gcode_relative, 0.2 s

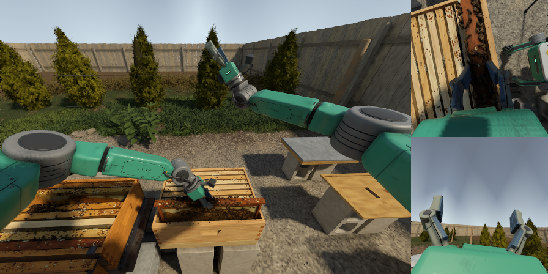R 724 -62 1287, 30 56 77, 92 -37 -9, 116. L 495 -40 716, 0 -52 -86, -100 1 0, 28. Base. Camera 136 -5 1267, 85 -4 -53, -5 -100 0

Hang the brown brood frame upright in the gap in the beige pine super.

T2 G91 G1 X0.4 Y0.2 Z-26.3 A0.0 B0.0 C0.0 S0.2
